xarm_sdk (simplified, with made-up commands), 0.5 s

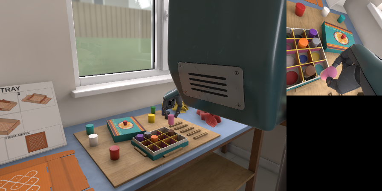R 443 -232 115, 0 1 -100, 71 71 0, 12, tips 15 29 124, 15 68 125, 7 44 64, -10 42 57, -22 41 52. Base. Camera -124 330 422, 78 -56 -26, -58 -81 -1
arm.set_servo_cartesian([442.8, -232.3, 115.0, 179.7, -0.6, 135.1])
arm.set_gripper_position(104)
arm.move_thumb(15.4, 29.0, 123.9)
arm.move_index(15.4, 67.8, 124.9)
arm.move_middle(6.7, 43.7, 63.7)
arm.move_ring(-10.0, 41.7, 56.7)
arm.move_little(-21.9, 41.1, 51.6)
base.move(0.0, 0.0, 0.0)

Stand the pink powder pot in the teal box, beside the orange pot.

arm.set_servo_cartesian([375.3, -117.0, 106.0, 179.4, -1.3, 135.7])
arm.set_gripper_position(0)
arm.move_thumb(16.1, 36.8, 121.9)
arm.move_index(16.4, 60.0, 123.0)
arm.move_middle(6.7, 44.4, 62.4)
arm.move_ring(-10.1, 41.6, 56.5)
arm.move_little(-21.4, 40.9, 51.8)
